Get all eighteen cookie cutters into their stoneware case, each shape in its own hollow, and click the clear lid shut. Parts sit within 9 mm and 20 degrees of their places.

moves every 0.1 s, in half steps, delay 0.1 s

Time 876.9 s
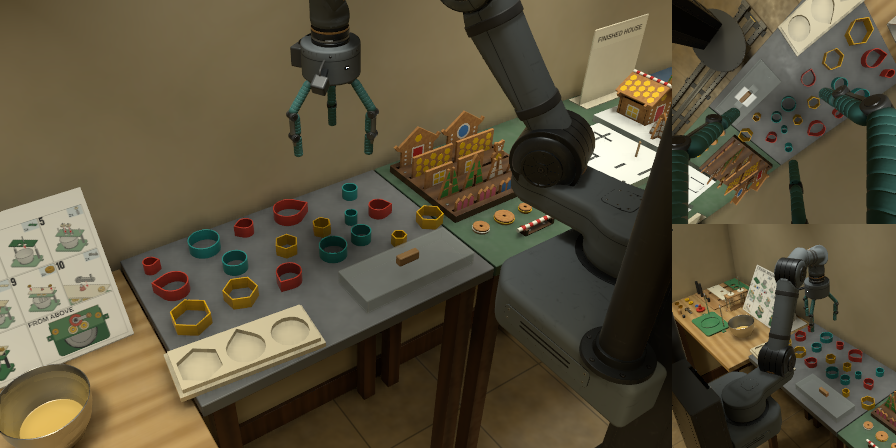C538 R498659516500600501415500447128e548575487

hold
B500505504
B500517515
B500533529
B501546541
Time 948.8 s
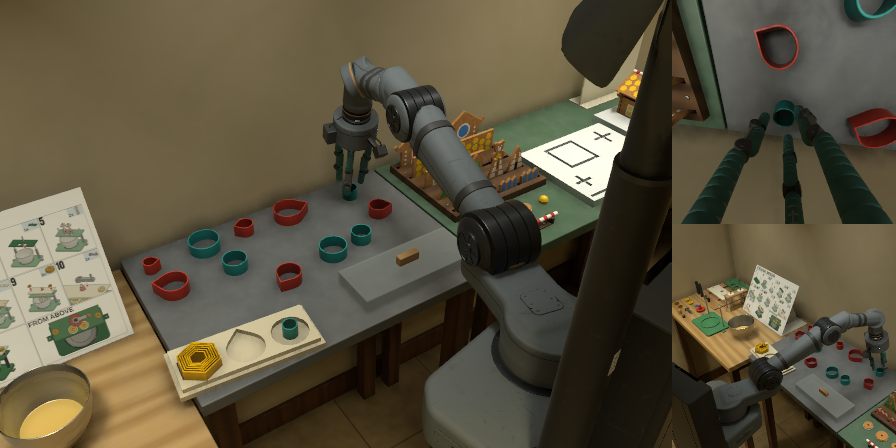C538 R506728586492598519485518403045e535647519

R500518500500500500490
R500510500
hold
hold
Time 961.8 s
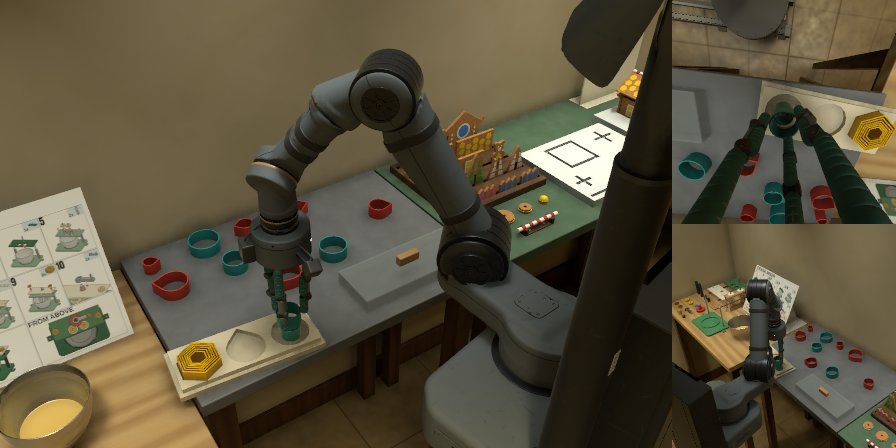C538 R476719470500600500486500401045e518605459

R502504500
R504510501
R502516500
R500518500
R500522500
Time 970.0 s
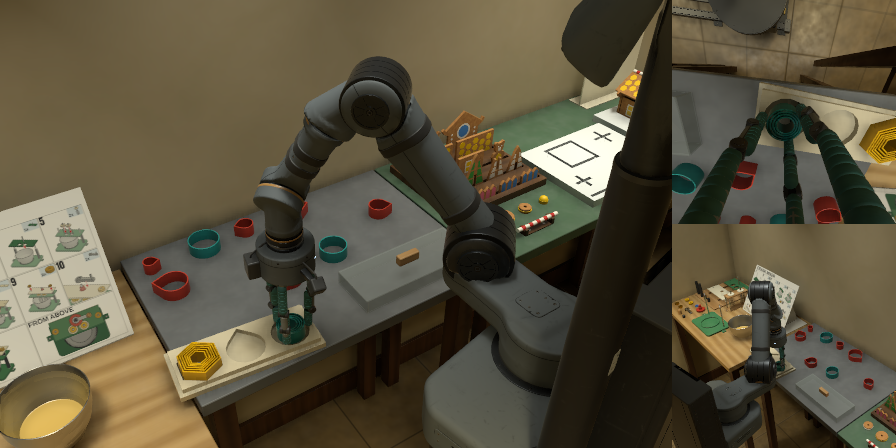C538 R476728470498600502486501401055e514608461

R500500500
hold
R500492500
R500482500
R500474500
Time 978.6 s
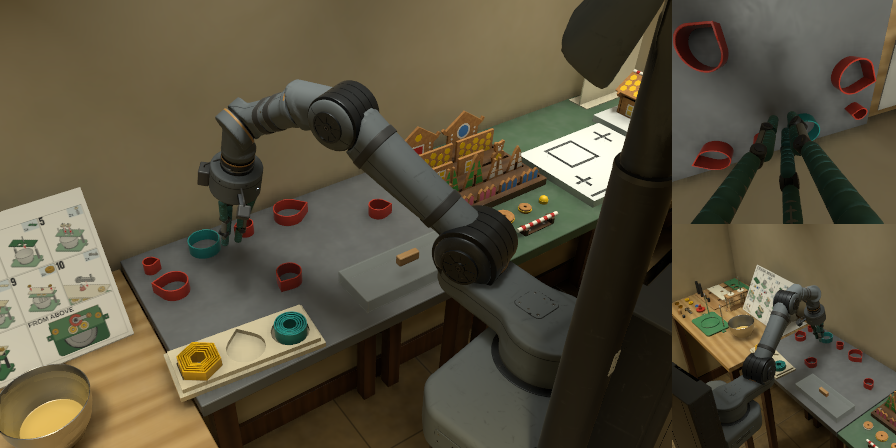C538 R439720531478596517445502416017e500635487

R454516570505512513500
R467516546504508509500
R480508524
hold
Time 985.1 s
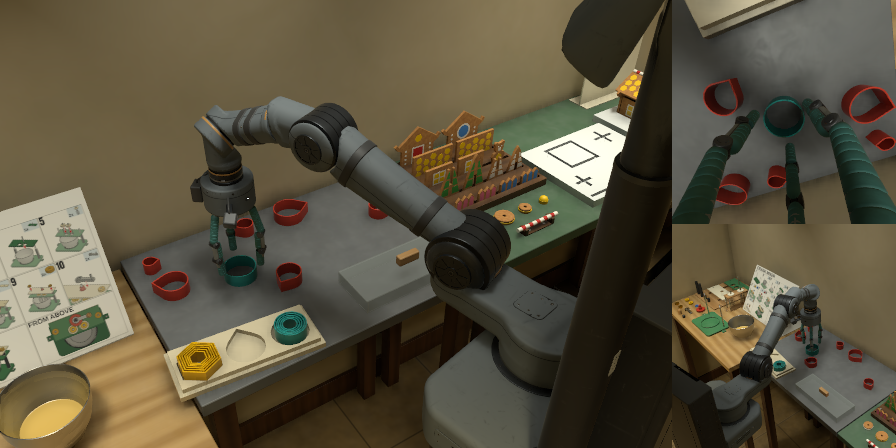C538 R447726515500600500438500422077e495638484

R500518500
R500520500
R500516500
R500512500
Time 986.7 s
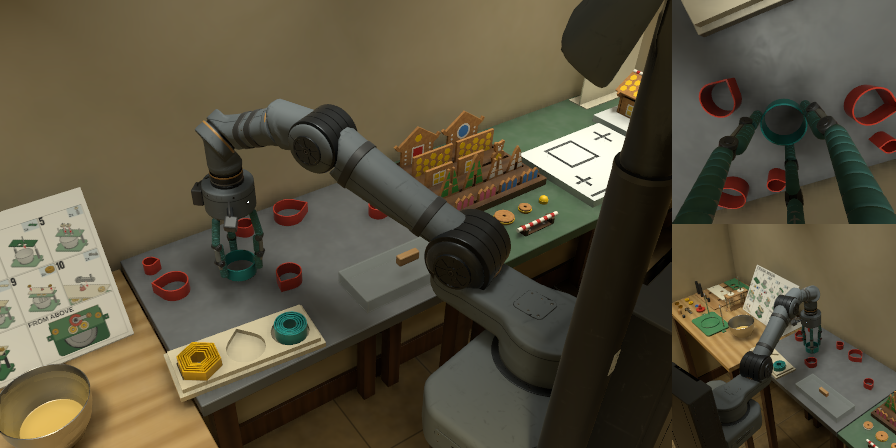C538 R447724515500600500438500422068e495637483

R522464466500500500500
R537472443
R549478425
R556484414
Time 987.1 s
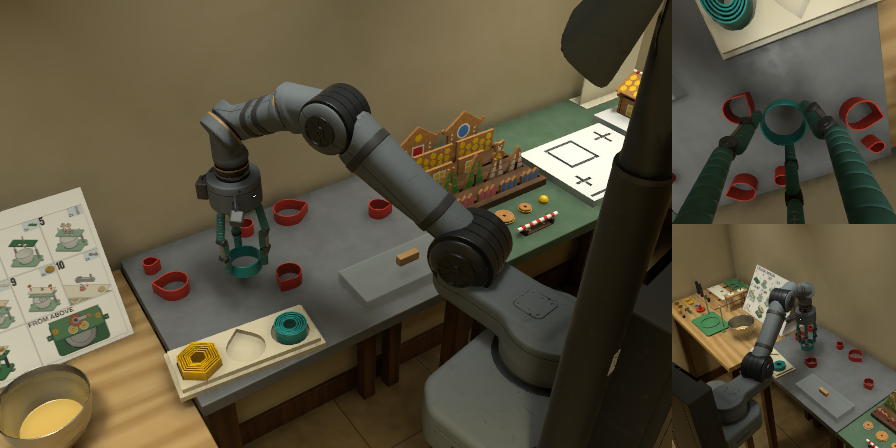C538 R453718506500600500438500421068e500627479

R556490412
R559496411
R559498411
R556502414
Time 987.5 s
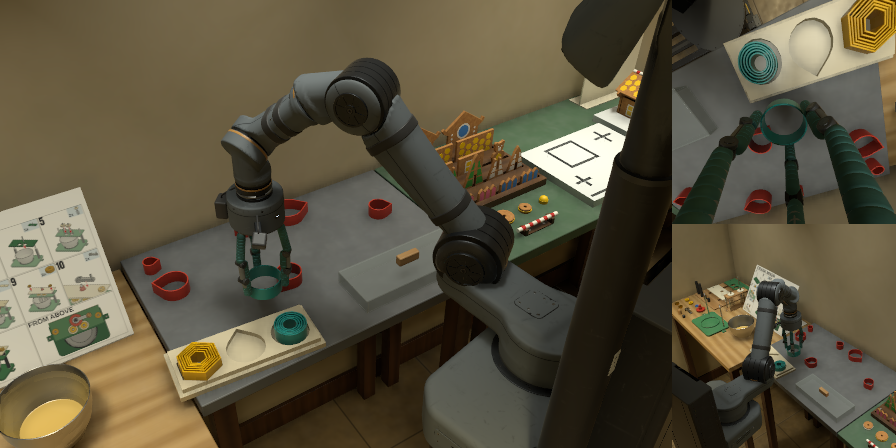C538 R465716487499600501438500421068e510612469

R553506420
R543510434
R530514456
R515514477498500498500
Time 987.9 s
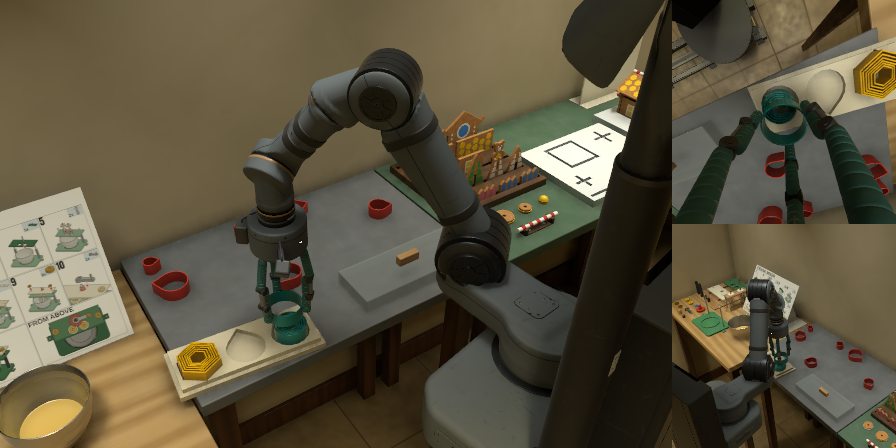C538 R475718472499600501438500421068e518605460

R506508491
hold
hold
hold
R500504502
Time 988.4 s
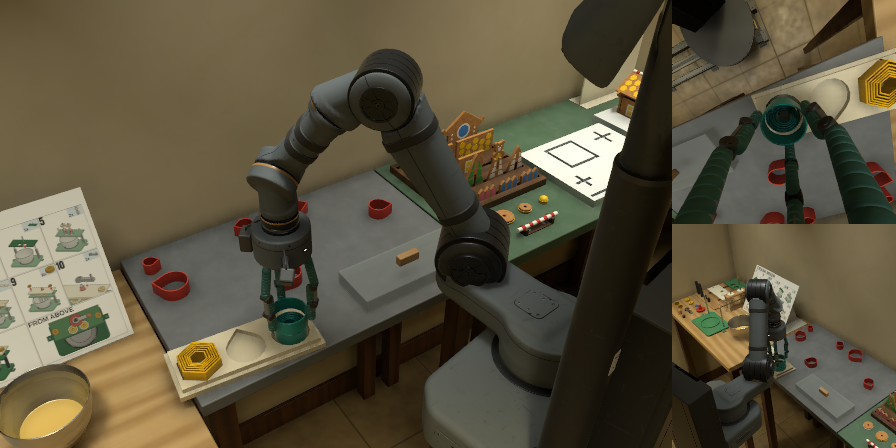C538 R476719470500600500438500421068e518605459

R502510502
R502514502
R502516500
R500518500
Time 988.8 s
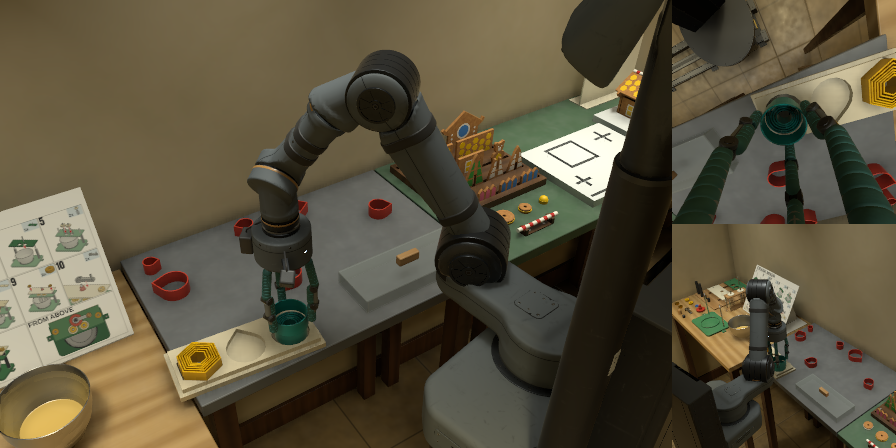C538 R476721470500600500438500421068e517606459

R500520500
R498512498
R498504498
R497500495
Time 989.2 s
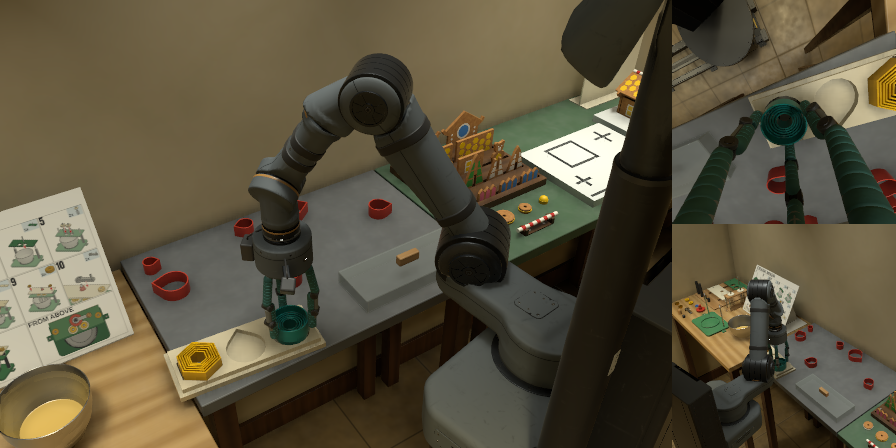C538 R476725470500600500438500422068e514607460

hold
hold
hold
R502508502
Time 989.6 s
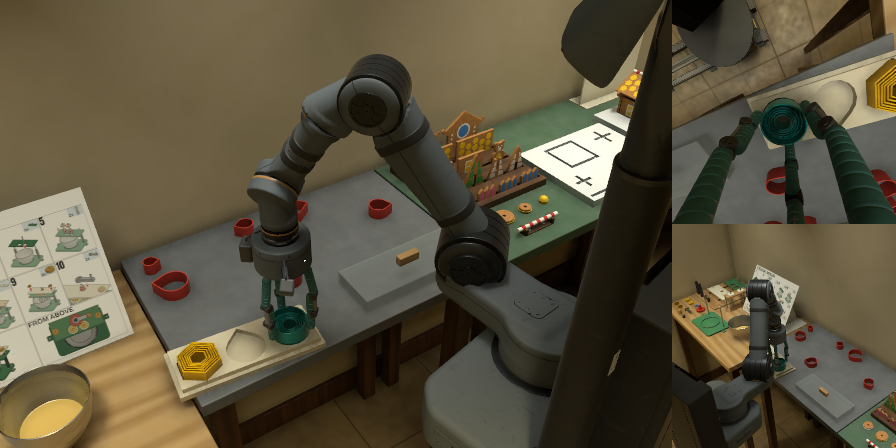C538 R476725469500600500438500421068e514607459

R502516502
R500516500
R500512500
hold
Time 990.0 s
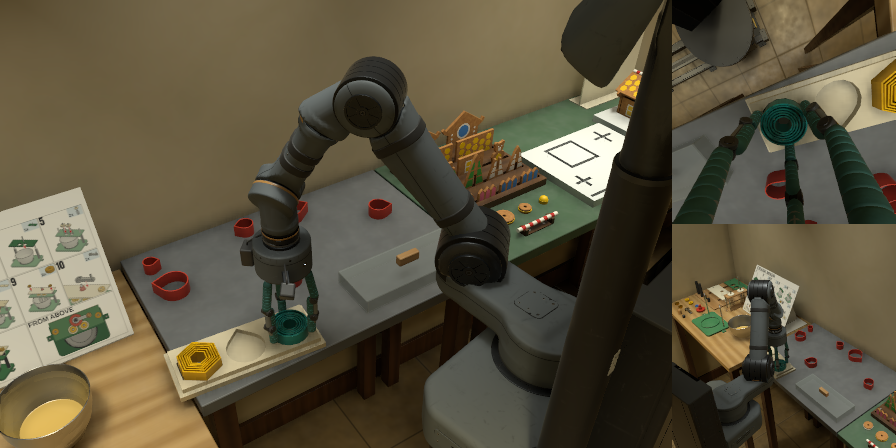C538 R476728470500600500438500421068e512608460

R500502500
hold
hold
R500500500500500500509
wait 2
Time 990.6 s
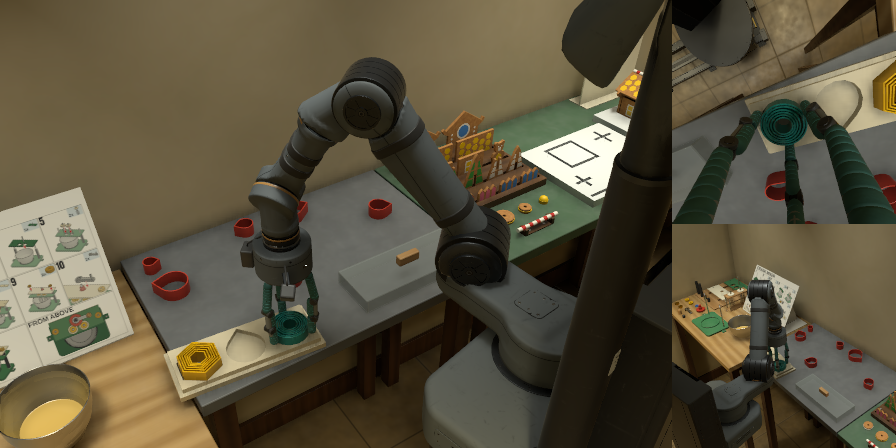C538 R476728470500600500438500421072e512608460

hold
R500496500
R500488500
R500478500
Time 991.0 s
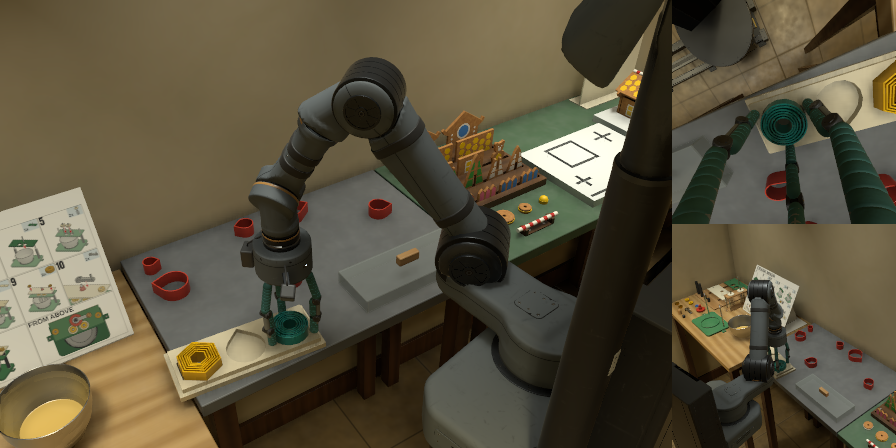C538 R476727470500600500438500421077e513608460

R500472500
R491472504502496502496
R474478515503488505500
R453484526505480507489
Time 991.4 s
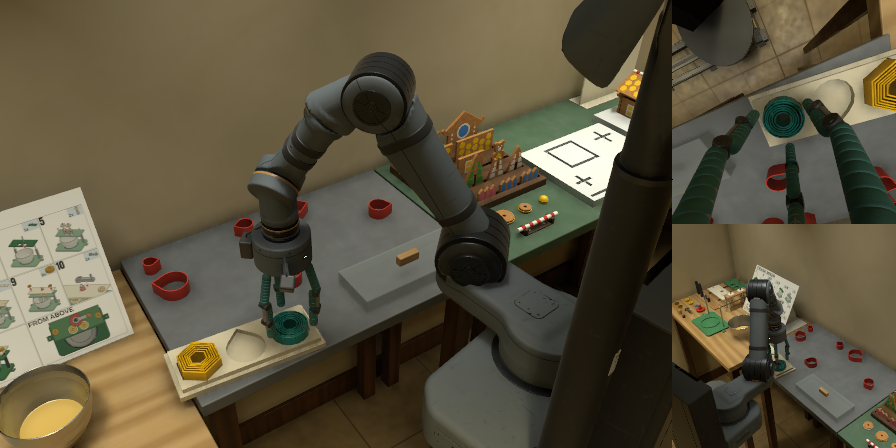C538 R475722470498600501440500420077e516606459

R439490536507474508500
R427492541508470510482
R425494543510468512500
R425496545511468513486
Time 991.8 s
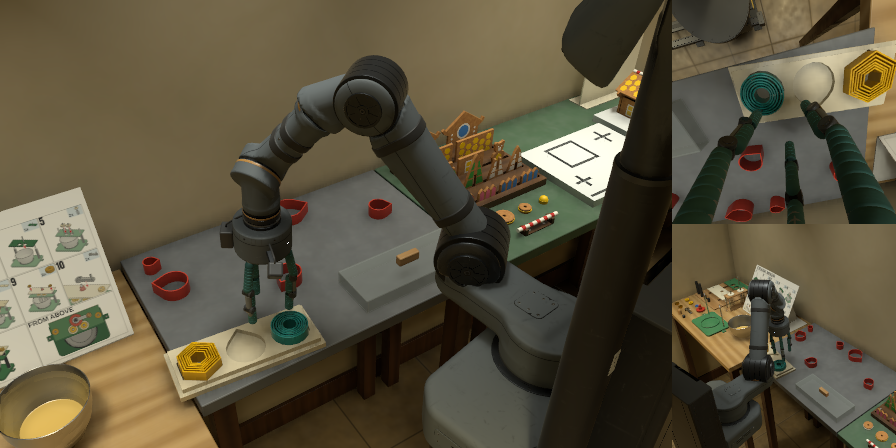C538 R461719478492600504457501410062e511610462

R425496545512468511500
R425498545512468511489
R425500545514468511500
R425500543514468511489
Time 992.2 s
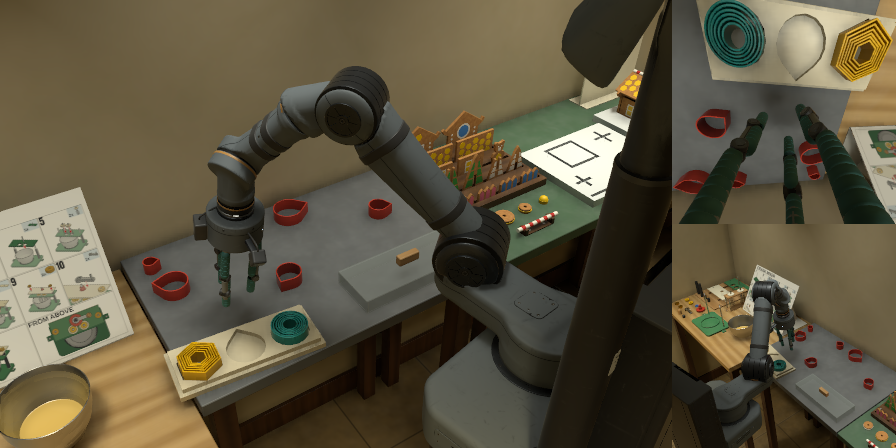C538 R445719488483598510480506402045e504616465

R425498543514470511500
R425500543516470510489
R425502545516468510500
R425502545516468510488
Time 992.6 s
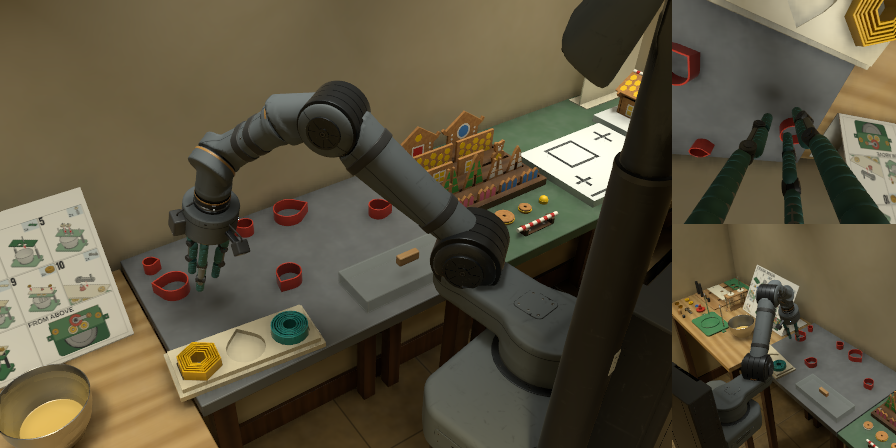C538 R431719496475596514499515401034e499621467

R425502545519470508500
R423504542519470508490
R423506542519470508500
R425506543519472508500
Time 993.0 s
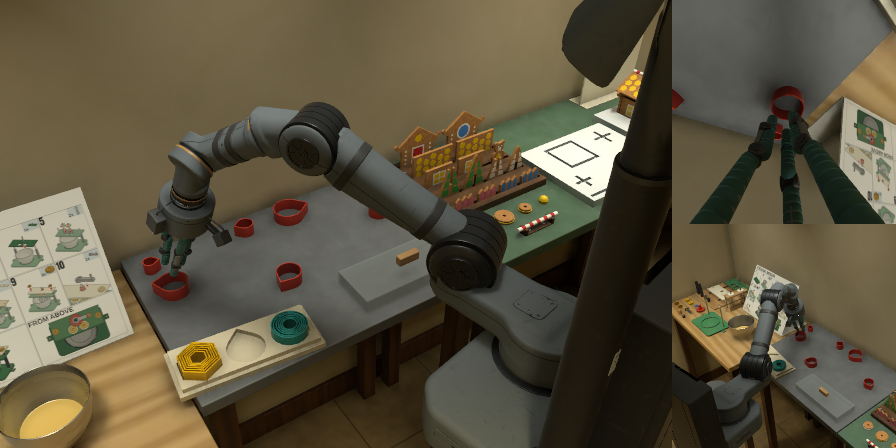C538 R415719505467592519521527406019e491632470

R427508541519474508500
R437512533517478506500
R456514525513484505500
R472510516509490504500
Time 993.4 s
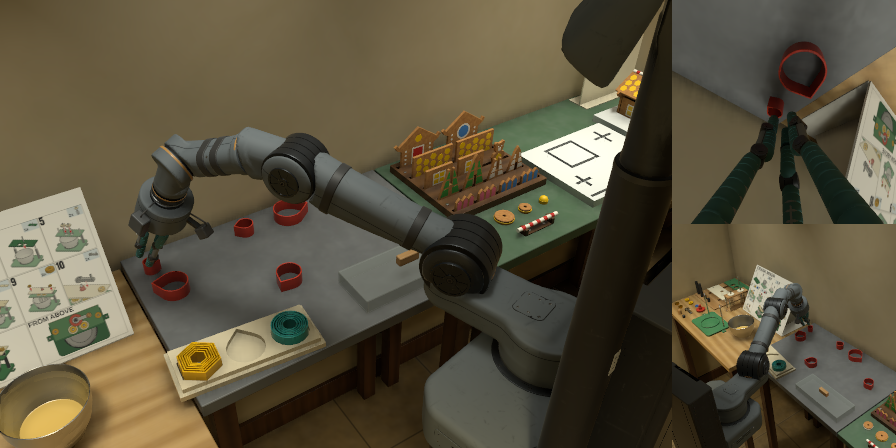C538 R399722514459588524539540417017e482649473

hold
hold
hold
hold
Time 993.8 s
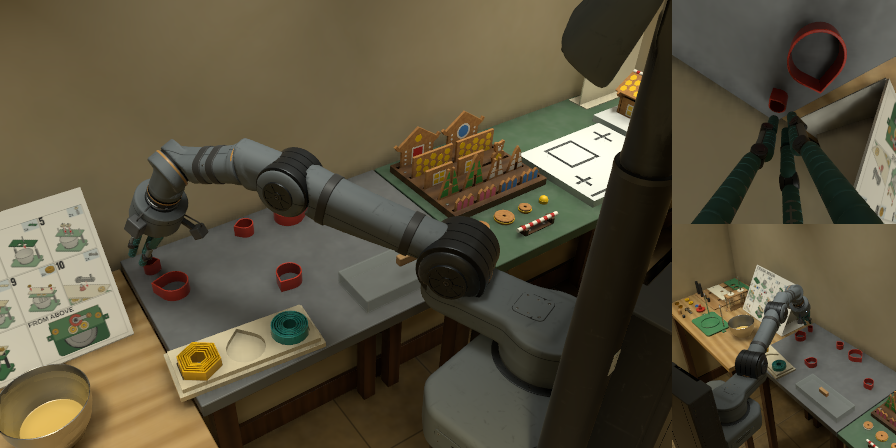C538 R397722516457587525541543420017e482651473

R500512502
R499522504
R499530504500500502500
R498532502
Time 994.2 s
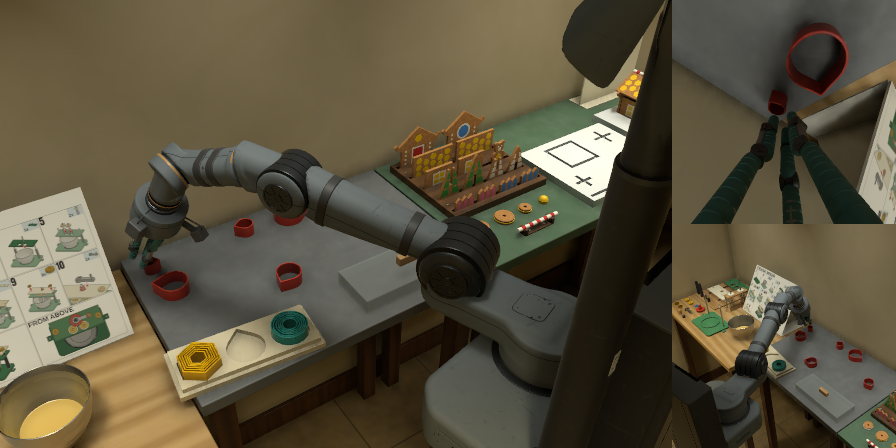C538 R397725516457587525540543419017e482653473

R500526500
R500520498500500500483
R500512498
hold
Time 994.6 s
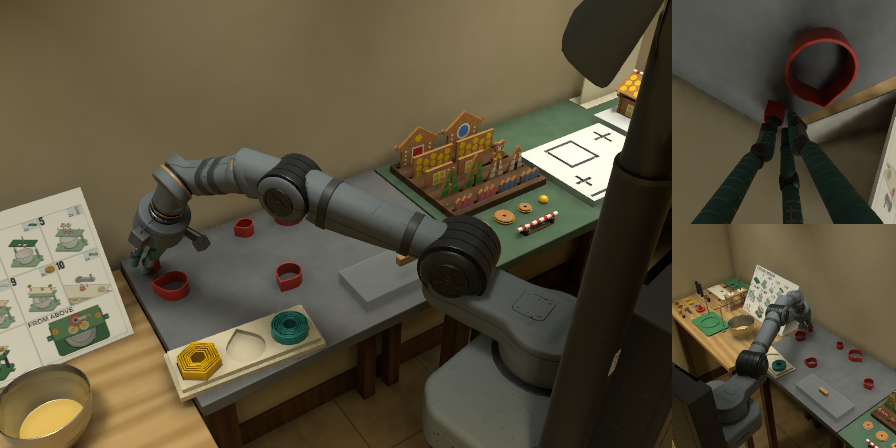C538 R397731516456586525540544419015e482655474

hold
hold
hold
hold
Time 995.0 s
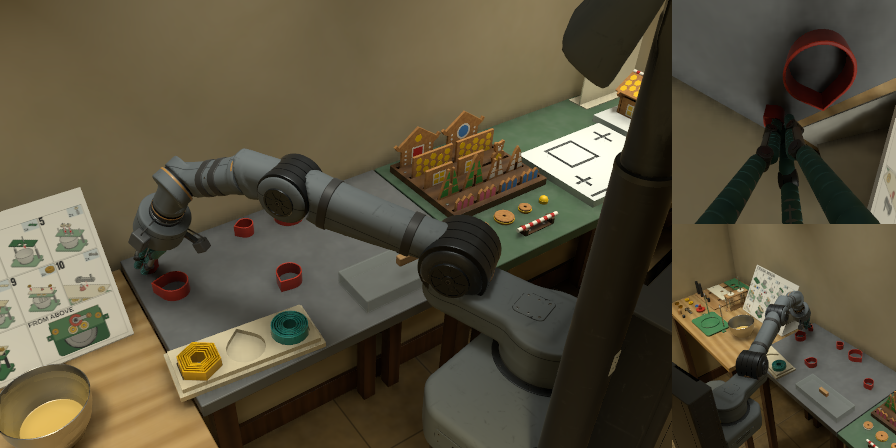C538 R397730516456586525540544419006e482655473

hold
R500500502
R500490502
R498474500
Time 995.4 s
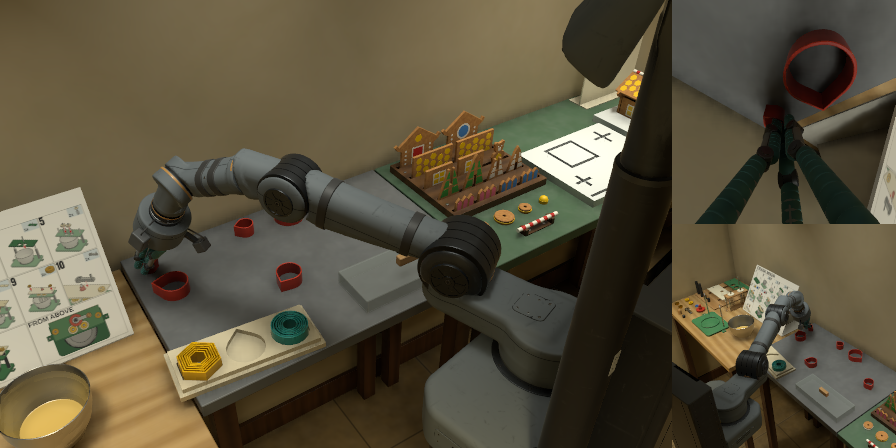C538 R397730516456586525540544419005e482654474

R498458498
R503450495
R521462478
R540478460
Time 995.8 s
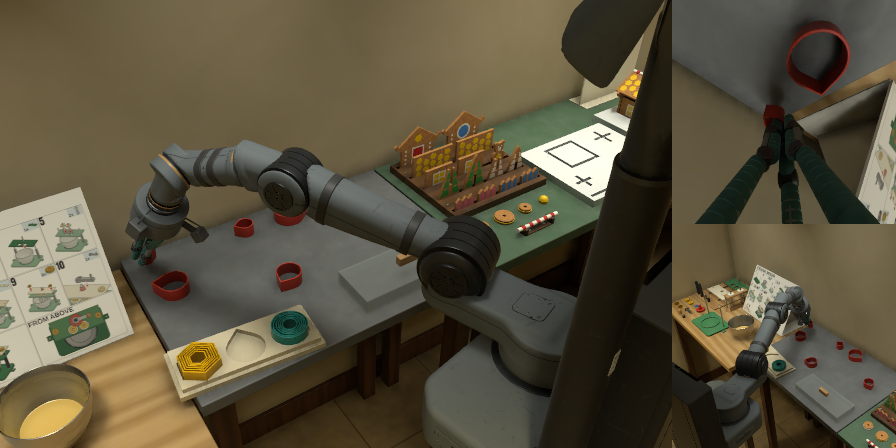C538 R397723516456586525540544419005e482650473

R558488441
R575494422498500498500e556416471
R584500410e557422464
R588504409e558434462
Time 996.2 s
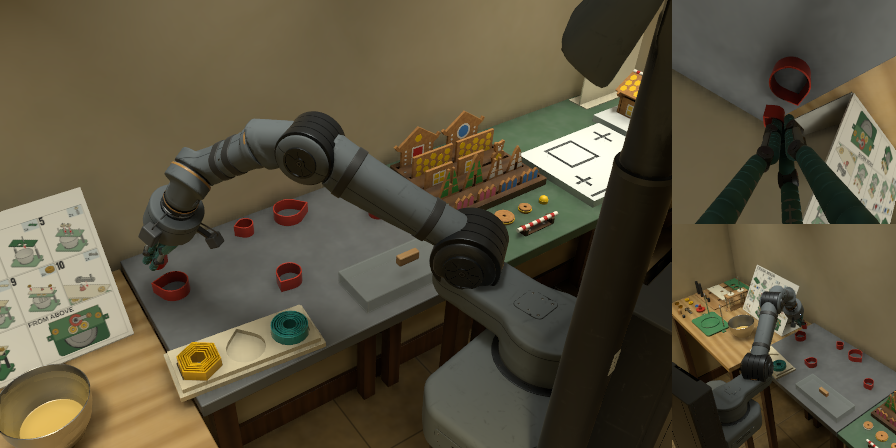C538 R410719501455586525540545420005e495627466

R585510414
R574516424
R553526446
R526542475
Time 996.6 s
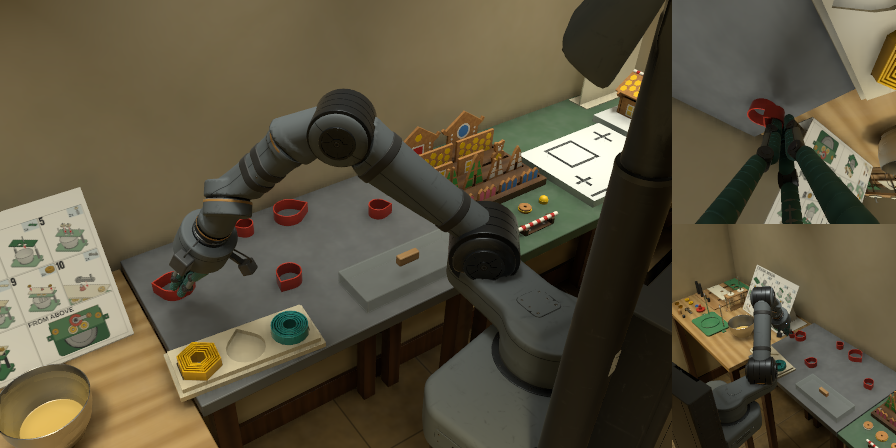C538 R426721484455586525540544420005e505620460

R507548495
R500540502
R500524502
R500514500
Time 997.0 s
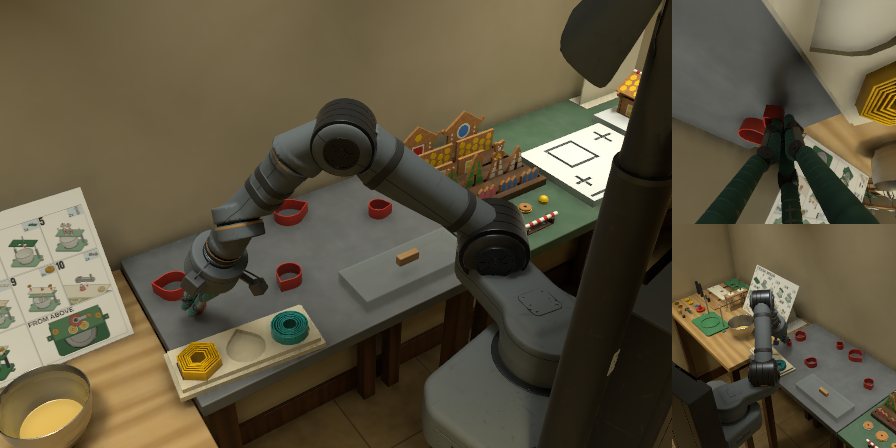C538 R428729482456587525540543419005e503624460

R500508500502500500513
R500504502
hold
hold
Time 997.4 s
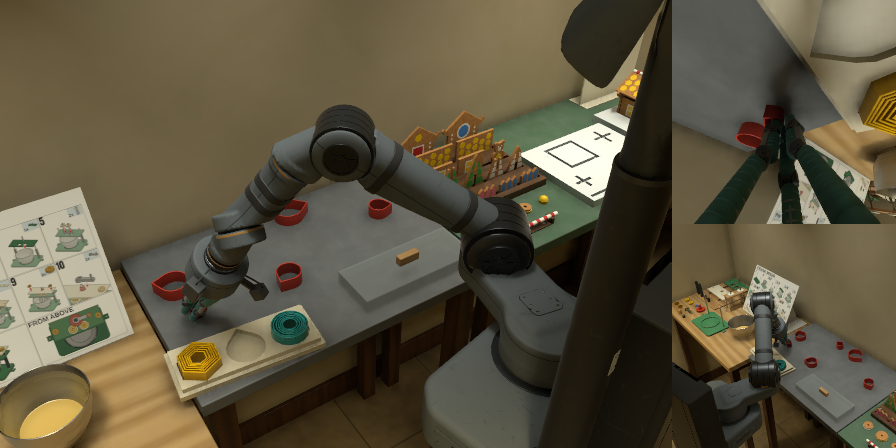C538 R428731482456586525540544420015e503626460

hold
hold
R500494498
R502484498
R502474498
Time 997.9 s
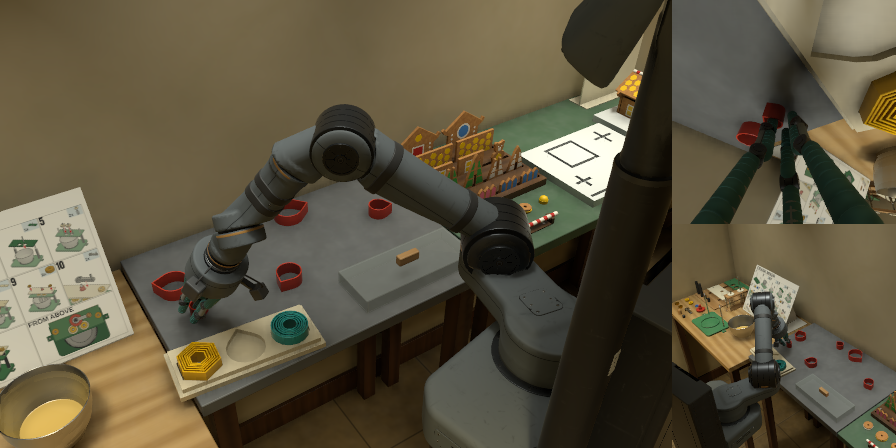C538 R428730482456586525540544420019e503625460

R502468498
R502472500494508499503
R502484500486522499500
R501494504476538497505
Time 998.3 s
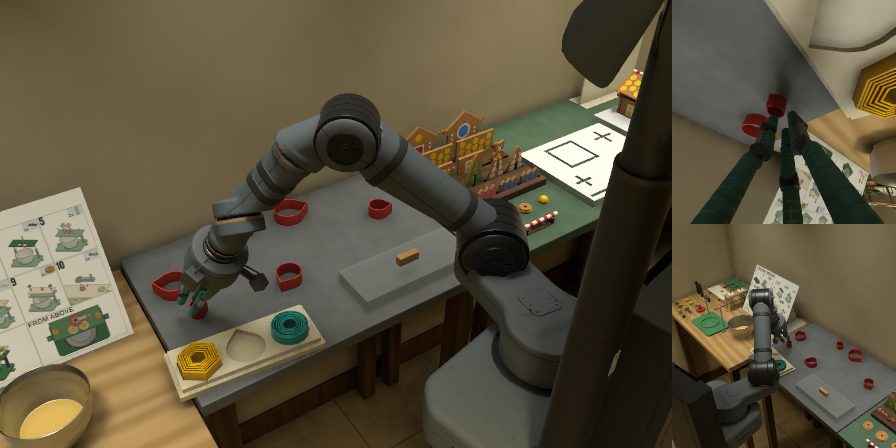C538 R428724482457587525539543418019e504621459

R501498506468554495500
R501498504464564494504
R502500502464568494500
R501500504467570493504
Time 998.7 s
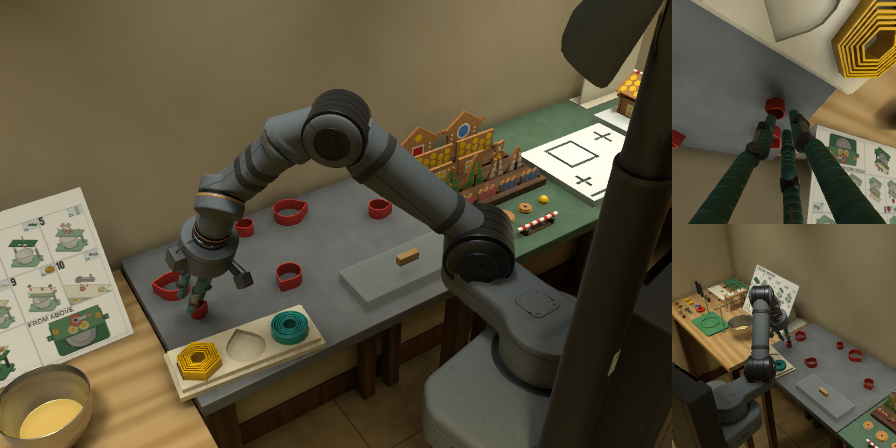C538 R429723483468593519506522403028e500621461

R501500506470572489500
R501500506472572488504
R503500507476572487500
R503502507481572485500
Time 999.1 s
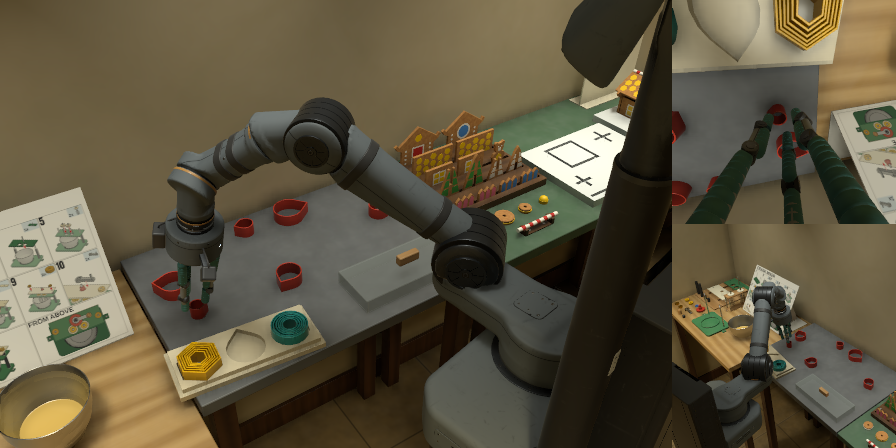C538 R429723484484598509449499414036e492627464

R503502505483570484500
R501502504487560485500
R502504502492544488500
R502504500495528493503
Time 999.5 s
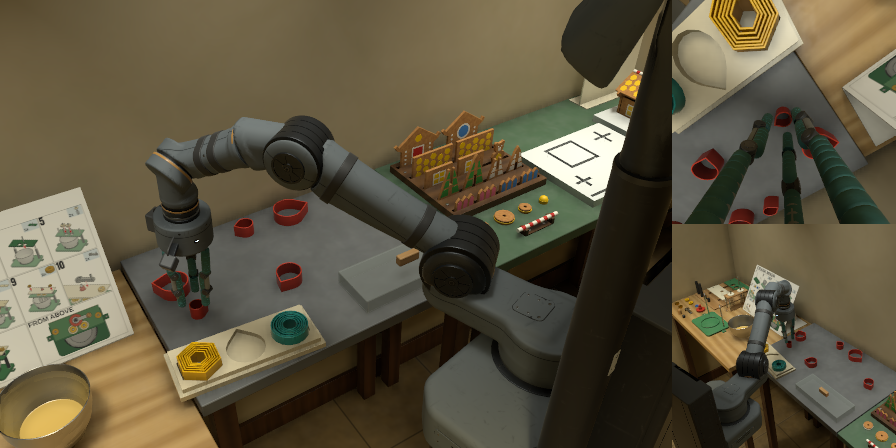C538 R429723485497600502417498445036e486634465

R502502500
hold
hold
hold
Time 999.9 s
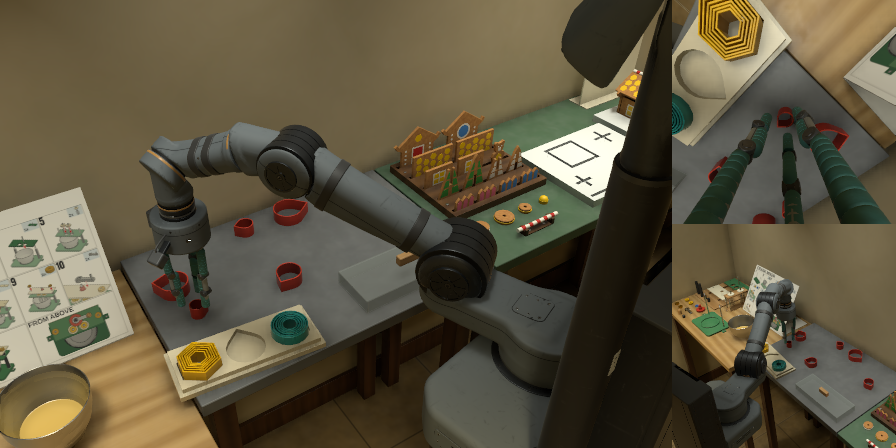C538 R430724486500600500410500456039e484637466

hold
hold
R499506504500496500500
R496512507500494500500
R497514505
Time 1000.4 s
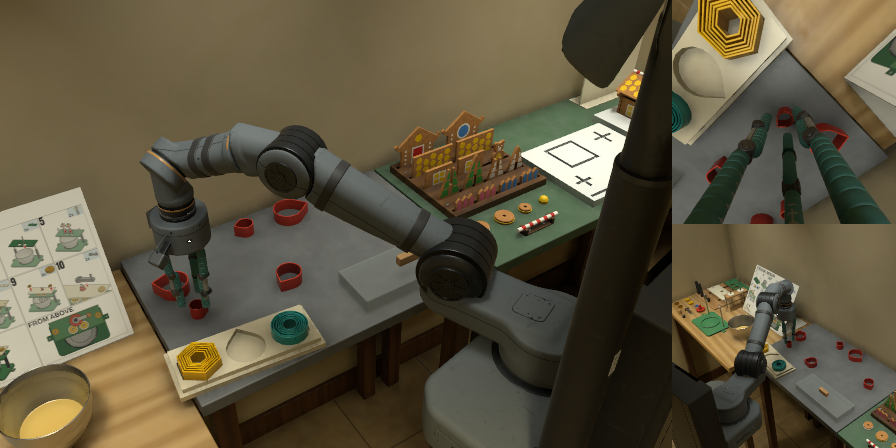C538 R430725486500600500412500453039e483638466

R500514502
R500518500
R500520500
R500518500
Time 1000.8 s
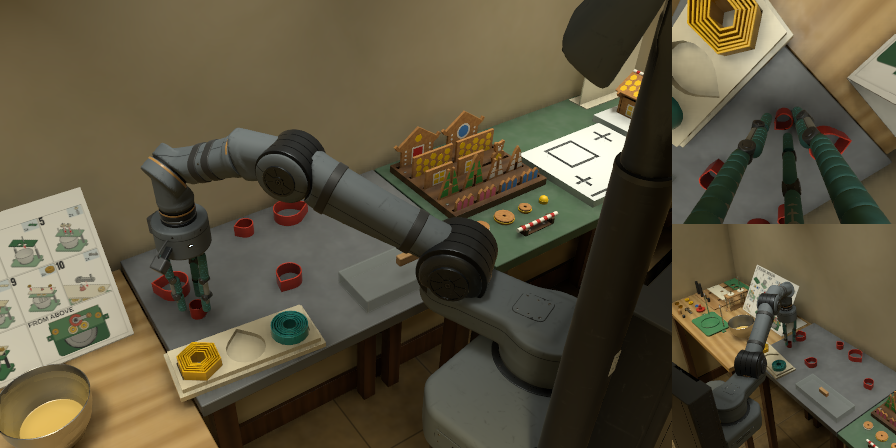C538 R429729487500600500412500453039e483640466

R500512500500500500487
R500506498
hold
R500500500
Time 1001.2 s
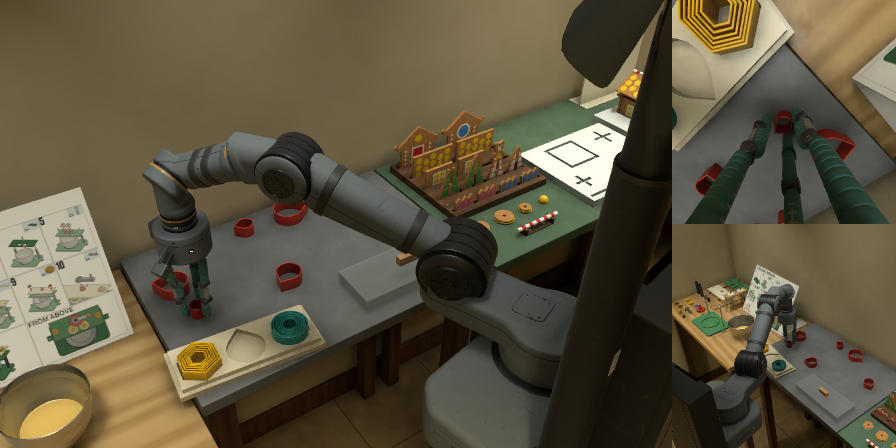C538 R429730486500600500412500453031e482641466

hold
hold
R500498500
R500488500
R500474500
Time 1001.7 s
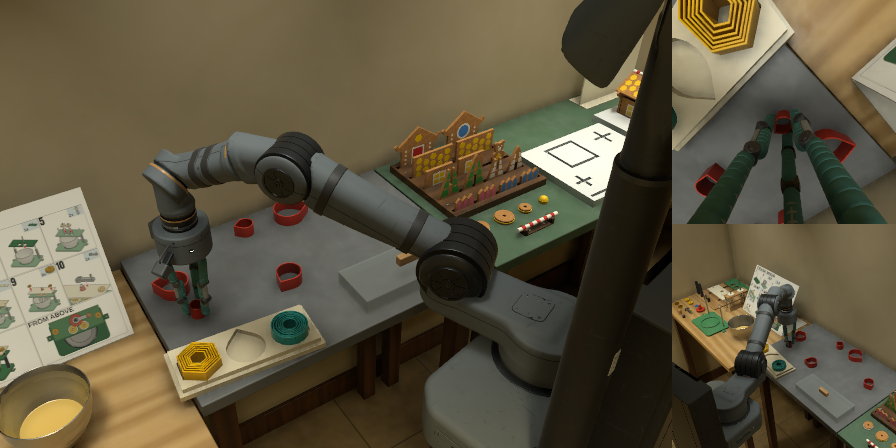C538 R430730487500600500412500453029e483641466

R498460500
R503454497500496500500
R513458489500480500500
R526468477500460500500
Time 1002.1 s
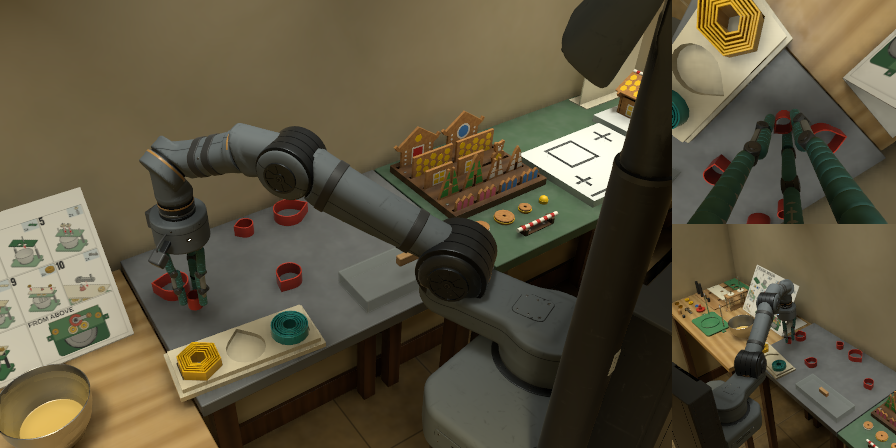C538 R429723486499600500412500452029e484637466

R536478467500444498500
R542484460500434498500
R543490456498432500500
R544492457498432500500
